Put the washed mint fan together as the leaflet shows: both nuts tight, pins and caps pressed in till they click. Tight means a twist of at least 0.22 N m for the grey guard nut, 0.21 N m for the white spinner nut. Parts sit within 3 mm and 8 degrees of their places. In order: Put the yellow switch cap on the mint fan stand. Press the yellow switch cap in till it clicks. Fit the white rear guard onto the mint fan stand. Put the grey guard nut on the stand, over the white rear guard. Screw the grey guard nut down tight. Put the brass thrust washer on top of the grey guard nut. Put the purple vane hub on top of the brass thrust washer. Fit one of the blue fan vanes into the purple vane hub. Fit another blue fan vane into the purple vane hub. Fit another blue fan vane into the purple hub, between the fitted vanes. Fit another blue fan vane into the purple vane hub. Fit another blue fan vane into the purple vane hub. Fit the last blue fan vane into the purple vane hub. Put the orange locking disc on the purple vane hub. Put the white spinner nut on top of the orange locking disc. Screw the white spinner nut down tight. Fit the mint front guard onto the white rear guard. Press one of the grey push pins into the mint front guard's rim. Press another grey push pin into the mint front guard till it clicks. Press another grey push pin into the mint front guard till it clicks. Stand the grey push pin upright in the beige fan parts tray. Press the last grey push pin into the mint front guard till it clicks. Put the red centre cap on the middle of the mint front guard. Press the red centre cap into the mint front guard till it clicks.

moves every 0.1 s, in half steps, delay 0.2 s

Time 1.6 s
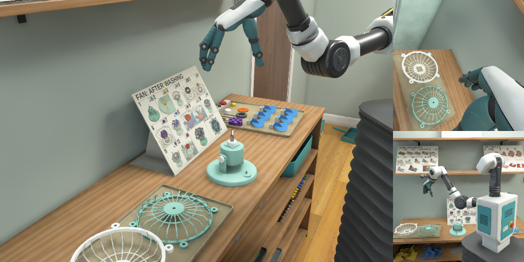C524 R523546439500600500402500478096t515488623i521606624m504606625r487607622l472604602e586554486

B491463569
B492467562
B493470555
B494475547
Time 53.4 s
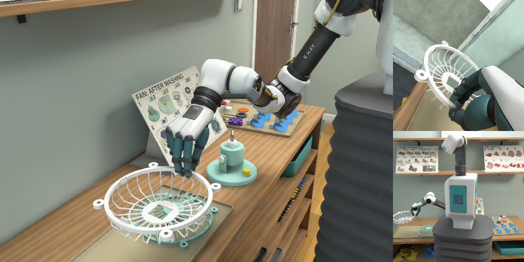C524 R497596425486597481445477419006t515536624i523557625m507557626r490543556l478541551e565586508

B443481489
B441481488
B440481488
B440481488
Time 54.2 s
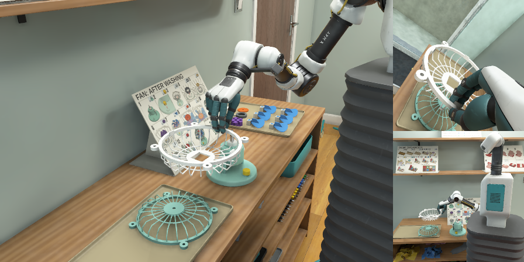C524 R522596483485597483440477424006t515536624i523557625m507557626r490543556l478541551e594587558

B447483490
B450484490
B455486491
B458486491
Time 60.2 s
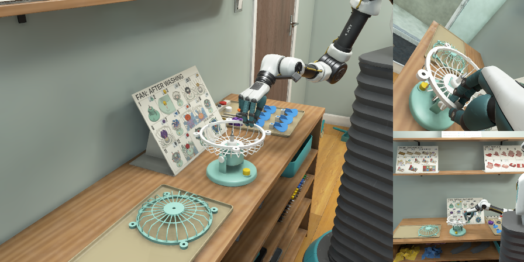C524 R546617529483597480435474428006t515537624i523557625m506557626r490543556l478541551e634591600

Rt500514495i499492497m500491495
Rt500505499i500497499m500497499
Rt500499500i500501500m500501500
Rt500497500i499503500m500503500
Rt500496500i500505500m500505500
Rt500485499i500515499m500515499r500498503l500499504
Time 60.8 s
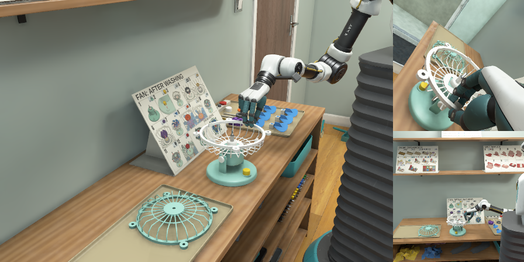C524 R546617529483596480435474428009t515535625i524559626m506559626r490543556l478541551e634591600

Rt500487500i500512500m500512500r500499503l500499503
Rt500492500i500507500r500498506l501498505
Rr500500504l500500503
Rr500500504l500500503
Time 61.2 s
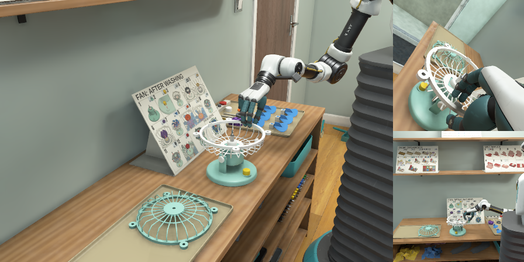C524 R545617529483596480435474428035t515522624i523572625m506572626r490542559l478540554e634591600

R502496498r500500502
R502488498r500500502l501500502
R500480498
R500476498r500500501
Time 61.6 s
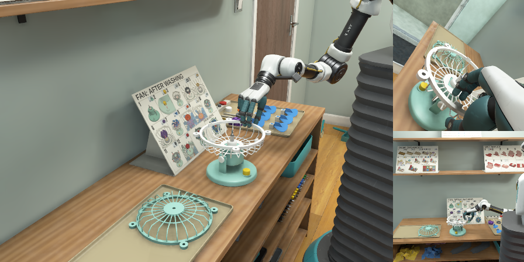C524 R546617529483596480435474428036t515521624i524572625m506572626r490541564l478540557e634591600

R500478498r500499501l500499501
R502476498
R502476498
R500474498
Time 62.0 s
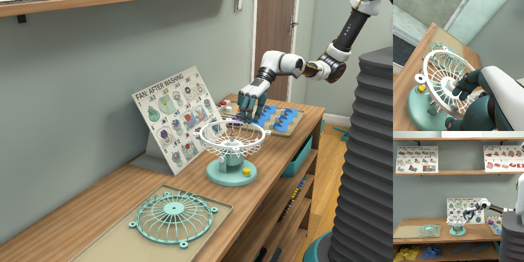C524 R545613529483596480435474428036t515521624i524572625m506572626r490541565l478539559e632590601

R500474498
R500480498
hold
hold
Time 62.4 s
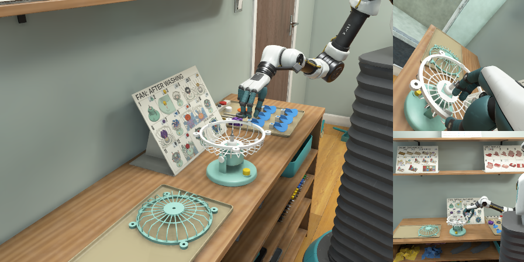C524 R546608529483596480435474428036t515521624i524572625m506572626r490540566l478539559e630590602

R502498498
R502498502t500494500i500506500m500506499
R499498524502494498500t500485500i500515500m500515499
R496500550505488497500
R494504574505484495500m500508500
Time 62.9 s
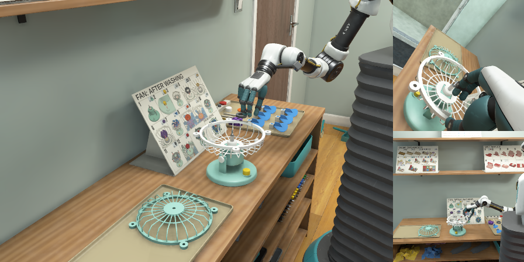C524 R545608531484597480436474427050t515515625i524579625m506579625r490540566l478539559e629588606

R492504586505480495500
R491506590507480495500
R491510590507482497500
R489514590507484497500
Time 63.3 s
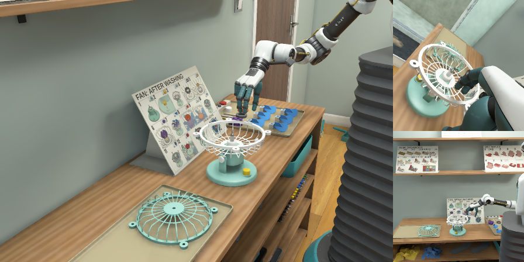C524 R544610549489598482446480418066t515506624i524587625m506587625r490540566l478539559e619566632

R488520583507486497500
R485528579505492497500
R483534578505494497500
R480538582507496497500
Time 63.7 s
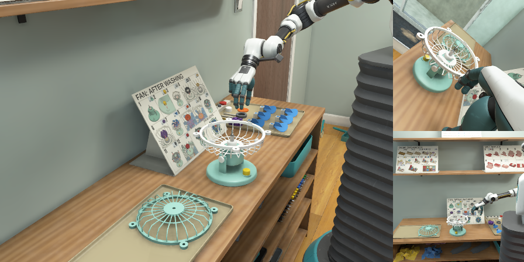C524 R542614565493599485453484413066t515506624i524587625m506587625r490540566l478539559e609537644

R480544586
R484550595505498497500
R486552603505496497500
R495550611507496497500
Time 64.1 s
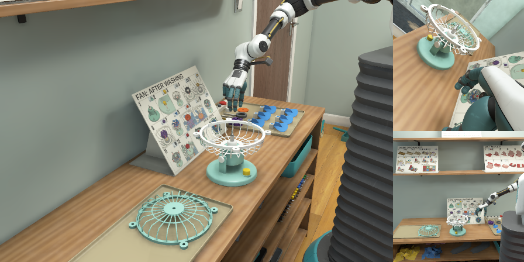C524 R538623583494599488455487412066t515506624i524587625m506587625r490540566l478539559e607534644

R507544613509498498500
R520534618509500496500
R534524621509500496500
R540514611509498498500
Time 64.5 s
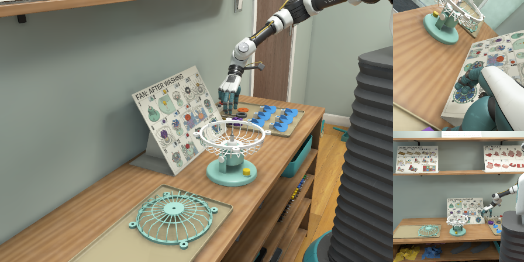C524 R538635611497600493456493411066t515506624i524587625m506587625r490540566l478539559e609538644

R538510601509498498500
R531508581507500497500
R527506562505500497500
R519502538
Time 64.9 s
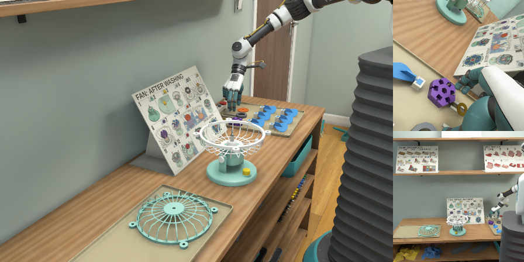C524 R544638631499600498456498410066t515506624i524587625m506587625r490540566l478539559e610535645

R510498514502500498500
hold
hold
hold
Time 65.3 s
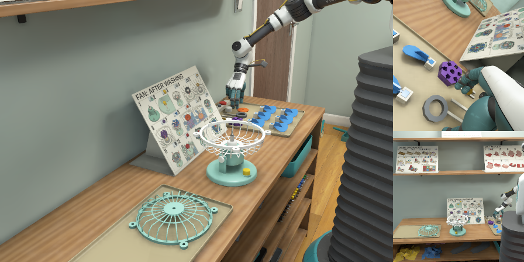C524 R547639638500600500456500410066t515506624i524587625m506587625r490540566l478539559e611536645

R502494498
hold
R509496494500506500500
R516500489500514500500
R521506488502516500500
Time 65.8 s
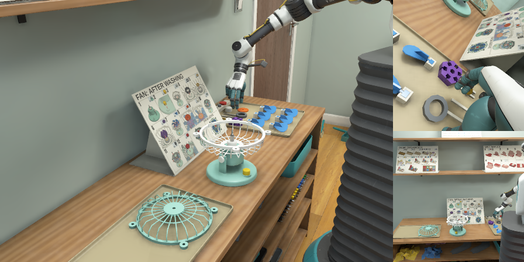C524 R548639638500600500455500411066t515506624i524587625m506587625r490540566l478539559e610535645

R518510491502514500500
R513516494500508500500
R507522495
R503524496
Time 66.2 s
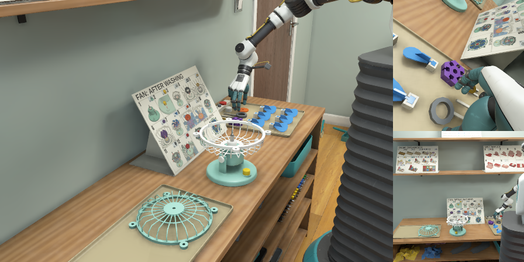C524 R551642636500600500447500415066t515506624i524587625m506587625r490540566l478539559e611533646

R503524496
R502524498
R500524498
R501514496
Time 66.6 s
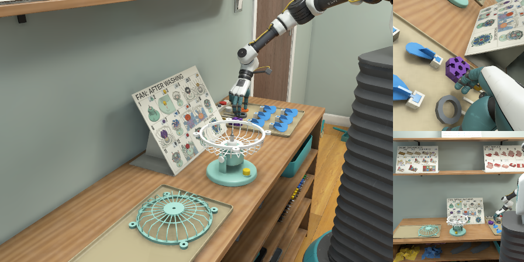C524 R551649636500600500447500415066t515506624i524587625m506587625r490540566l478539559e615542645

hold
hold
hold
hold
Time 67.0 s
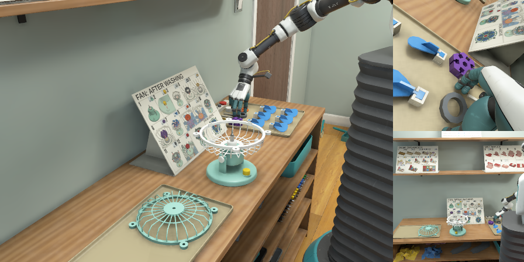C524 R551651636500600500447500415066t515506624i524587625m506587625r490540566l478539559e616546644

R503494496
hold
hold
R500494498
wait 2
Rt500505500i500495500m500495500
hold
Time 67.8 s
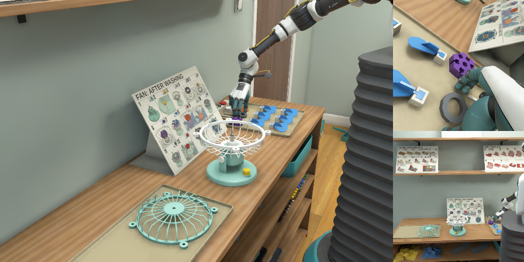C524 R551651636500600500447500415066t515506624i524587625m506587625r490540566l478539559e616545645

Rt500505500i500495500m500495500
Rt500505500i500495500m500495500
Ri500495500m500495500
Rt500504500i500495500m500495500
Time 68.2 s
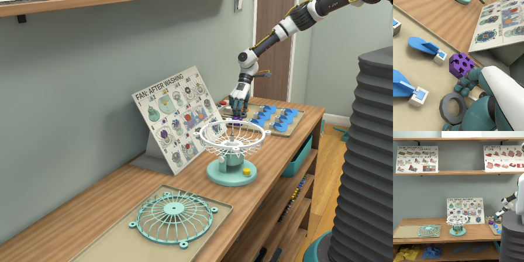C524 R551651636500600500447500415052t515513624i524580625m506580625r490540566l478539559e616545644

Rt500504500i500495500m500495500
Rt500499500i500499500m500495500
Rt500504500i500499500m500499500
Rt501513498i500495499m500496498r500500498l501500498
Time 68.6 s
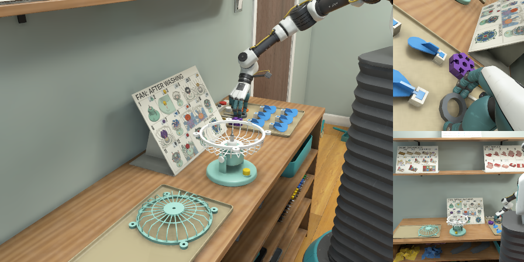C524 R551651636500600500447500415048t515513625i524576625m506576626r490540566l478539559e616545644

Rt502522496i499491498m500493497r500500497
Rt501522496i499490498m500490497r500500497l501501497
Rt501522496i499488498m500489497r500500497
Rr500500497l501501498
Rr500500497l500500498
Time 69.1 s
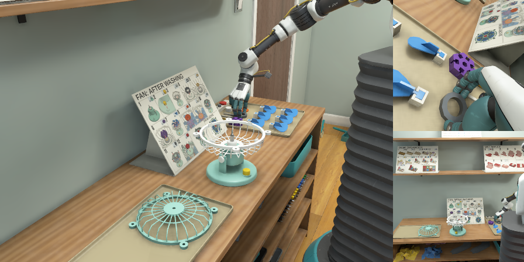C524 R551651636500600500447500415045t515516624i524576625m506576625r490540562l479540556e616545645

Rm500489498r500500497l500500498
R503490496
R503484496r500501497l500501498
R500474498
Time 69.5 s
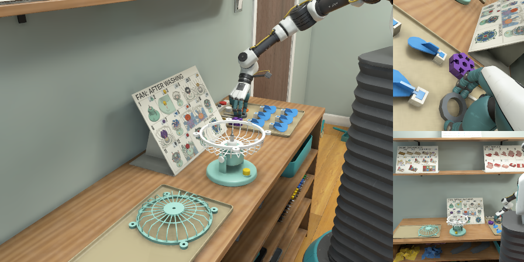C524 R551650636500600500447500415044t515516624i524576625m506575625r490540559l479540554e616545645

R500466498
R500460498r500501499l500501499
R503458496
R503466496
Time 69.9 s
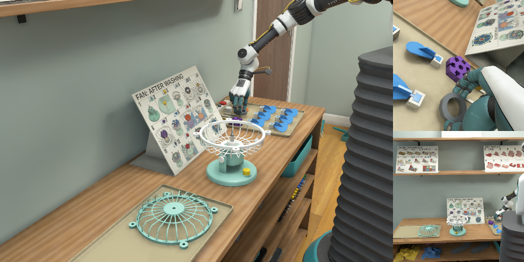C524 R551644636500600500447500415044t515516624i524575625m506575625r490542557l478541552e613537646

R501480496t502522496r499501499
hold
hold
hold
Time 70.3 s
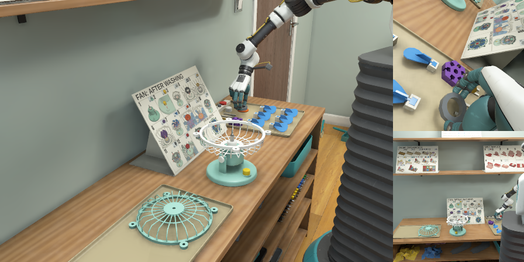C524 R551641636500600500447500415044t515516624i524575625m506575625r489542556l478542551e610531646

R500488478500492500500
R495480454500484500500
R488472426500474500500
R485468410500466500500
R481464397500460500500
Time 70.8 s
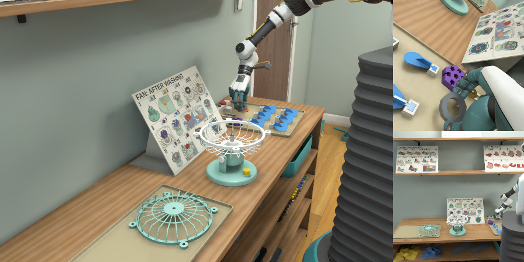C524 R550639630500600500453500412044t515516624i524575625m506575625r489542556l478542551e608529645

R481462395500460500500
R480460390500462500500
R480460392500464502500
R480458394500470502500
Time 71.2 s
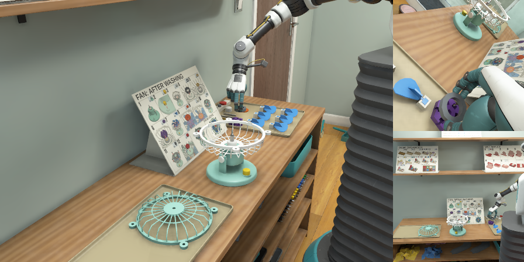C524 R545633609501600500480500402044t515516624i524575625m506575625r489542556l478542551e608534643

R479454396500476500500
R481450397500482500500
R481448397500486502500
R481446399502490502500
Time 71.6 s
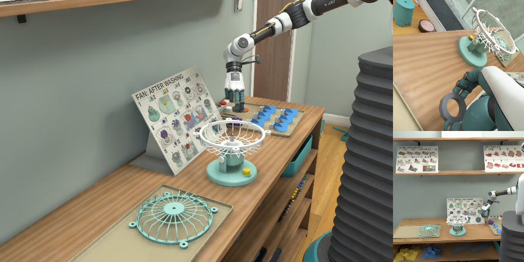C524 R540624587501600500500500400044t515516624i524575625m506575625r489542556l478542551e607550636

R481446397500492500500
R481448395500494500500
R483452395500492500500
R484458393500490500500
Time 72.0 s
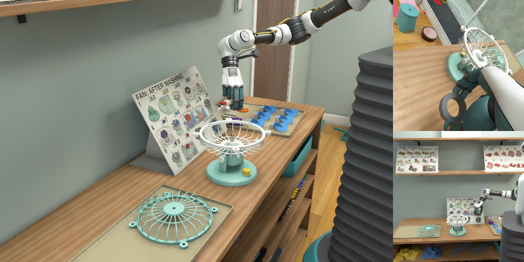C524 R535612563500600500508500400044t515516624i524575625m506575625r489542556l478542551e603563620

R482466391500490500500
R483476389500488502500
R487486388500484502500
R489496388500482500500
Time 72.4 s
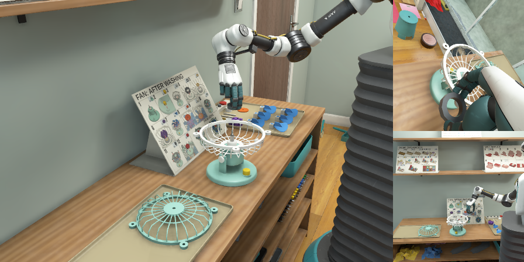C524 R531606541500600500516500401044t515516624i524575625m506575625r489542556l478542551e596571594

R490504392502482500500
R491510407502484502500
R494514424500486502500
R497520451500492502500
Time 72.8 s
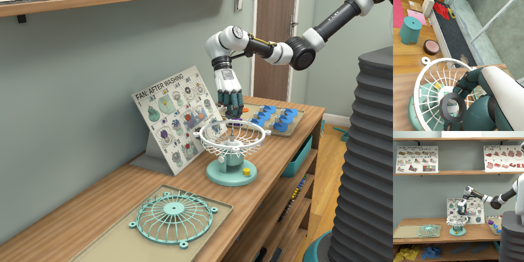C524 R528607519501600500528500404044t515516624i524575625m506575625r489542556l478542551e592567567

R501524476500496502500
R502532492
R502538498
R504540499
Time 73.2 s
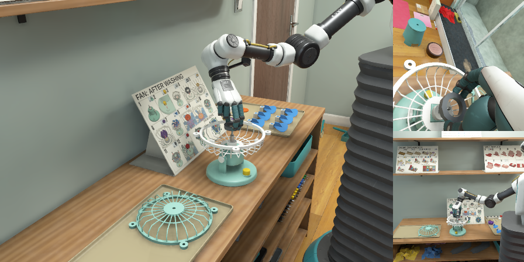C524 R527612512500600500532500405044t515516624i524575625m506575625r489542556l478542551e591564559

R504534499
R502518498
R502502500
hold
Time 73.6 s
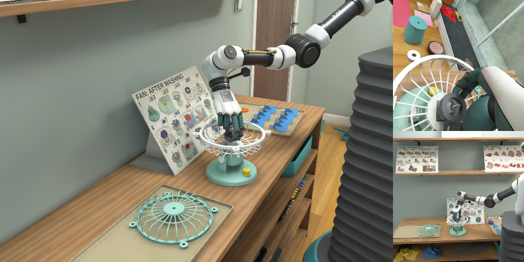C524 R527620511500600500532500405044t515516624i524575625m506575625r489542556l478542551e591564558

hold
R504496501
hold
R504498501
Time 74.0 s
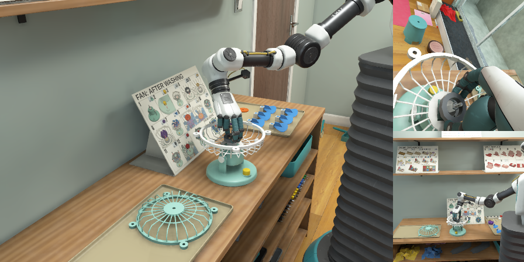C524 R527620511500600500532500405044t515516624i524575625m506575625r489542556l478542551e591564558

R504500503
R504502503
R504504501
R504504501
R504502499
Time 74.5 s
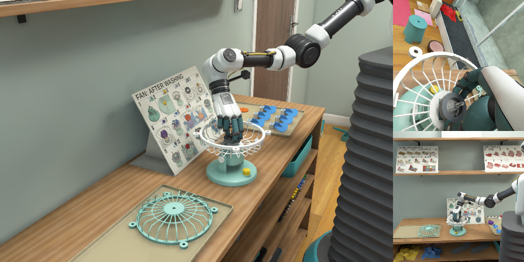C524 R527621512500600500532500405044t515516624i524575625m506575625r489542556l478542551e591564558

R504500501
hold
hold
hold
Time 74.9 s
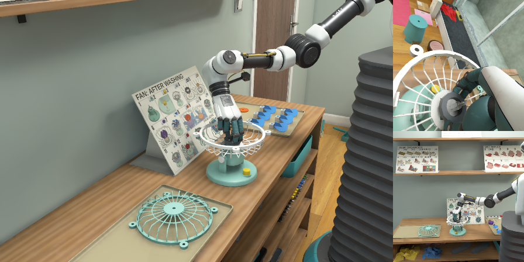C524 R527622512500600500532500405044t515516624i524576625m506575625r489542556l478542551e591564558

R502498500502522500500
R504498501502546500500
R504498503500568500500
R504498503500582500500t503521496r500501500
R504498501500588500500
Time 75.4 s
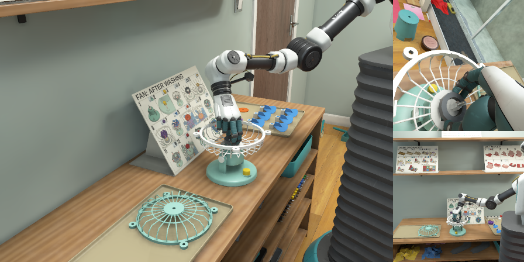C524 R527622512500600501504501400044t515516624i524576625m506575625r489542556l478542551e597572563

R504498501500592502500
R504498501500592502500
R504498501500592500500
R504498499500592500500
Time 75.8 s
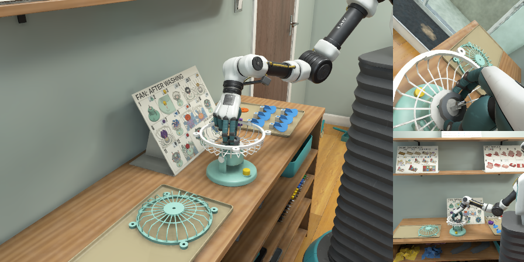C524 R527622512500600500450500413044t516516624i524576625m506575625r490543556l478542551e611584566

R504498499502592500500
R504498499502592500500
R504498499502592500500
R504498499502592502500
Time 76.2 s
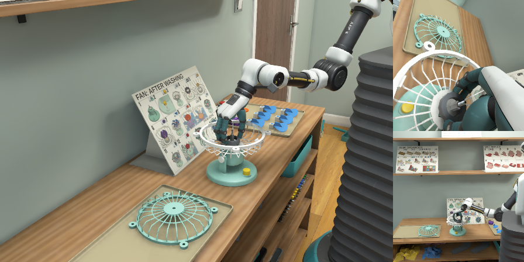C524 R527622512501600500405501469044t516516624i524576625m506575625r490543556l478542551e620586556

R504498499502592500500
R504500499502592500500
R503500496502592500500t501520496i498489498m500490497
R503498496502590500500
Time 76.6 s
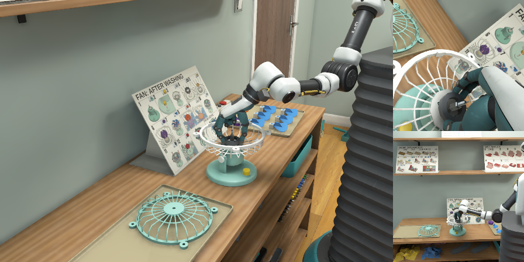C524 R528623512501600500404501527044t516516624i524576625m506575625r490543556l478542551e620582544

R502498498500586500500
R502498498500572500500
R504498499502554500500
R504496499502532500500
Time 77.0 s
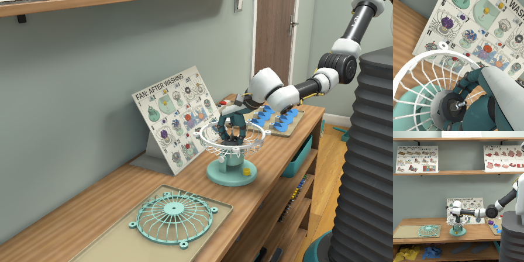C524 R528623512500600500437500578044t515516624i524575625m506575625r490543556l478542551e611570535

hold
hold
hold
Rt501511499i499495500m500495499
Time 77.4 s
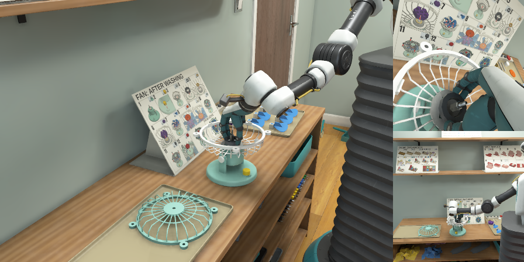C524 R528623512500600501453499588046t515515624i524576625m506575625r490543556l478542551e608565532

Rt499500500i500499500m500499500
Rt500498500i500502500m500502500
Rt500496500i500504500m500504500
Rt500495500i500506500m500507500r500499502l500499501
Rt500497500r500500504l500500503
Rt500499500i500502500m500503500r500499504l500499504
Rt500501500r501497504
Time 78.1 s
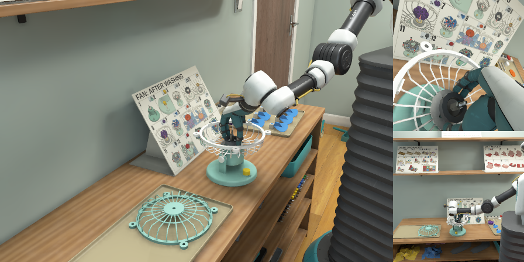C524 R528623512500600501453499588057t515510624i524582625m506582625r490542558l478541553e608565532

R502498500500488500500r500497504l501498504
R502498500500468500500r500499505
R502498500500442500500l501499503
R504496501498418500500
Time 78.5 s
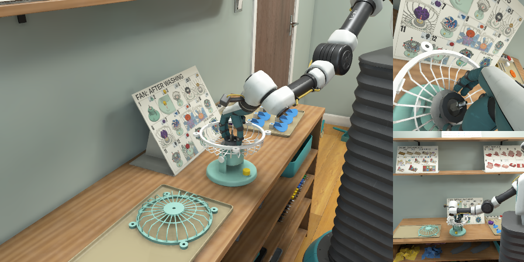C524 R528623512500600500448500585057t515511624i524582625m506583625r490540563l478540557e610568534

R504496501500402500500
R502496500500394500500
R502498500500392500500
R500498502500394502500
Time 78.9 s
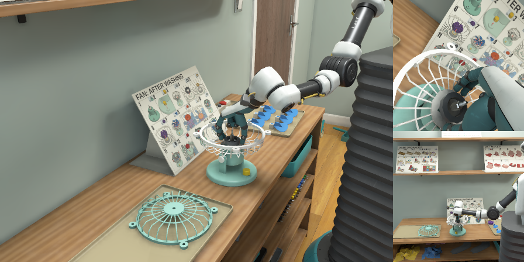C524 R528623512501600500405501531056t515511624i524582625m506583625r490540566l479539559e620582545

R500498500500394502500
R502496498498396500500
R502496498498394498500
R502498498498392498500
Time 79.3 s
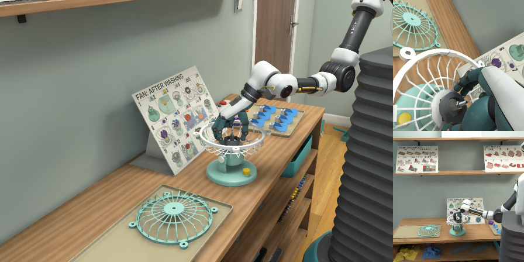C524 R527623512500600501406500465056t515511624i524582625m506583625r490540566l479539559e619586558

R502496498498390500500
R502496498498392500500
R502494498498396498500
R502494498498404498500
